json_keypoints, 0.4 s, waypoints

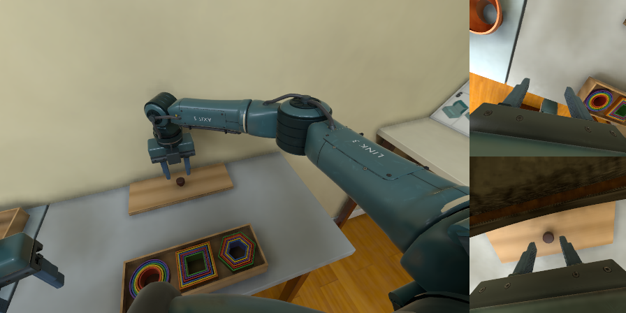R 560 -4 69, 4 2 -100, 0 -100 -2, 46. L 321 266 104, 0 0 -100, 17 -98 0, 70. Base. Camera 109 -27 504, 71 -24 -66, -32 -95 0
{"right": {"points": [556.1, -5.9, 189.3, 560.6, 29.4, 70.0, 560.4, -37.0, 68.8]}, "left": {"points": [320.9, 266.8, 224.2, 328.4, 222.0, 104.3, 312.7, 310.8, 104.0]}, "base": [0.0, 0.0, 0.000]}

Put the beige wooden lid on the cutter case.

{"right": {"points": [557.4, -8.0, 154.5, 561.6, 27.3, 35.2, 561.9, -39.1, 34.0]}, "left": {"points": [320.9, 266.2, 224.1, 328.4, 221.7, 104.1, 312.7, 310.5, 104.0]}}
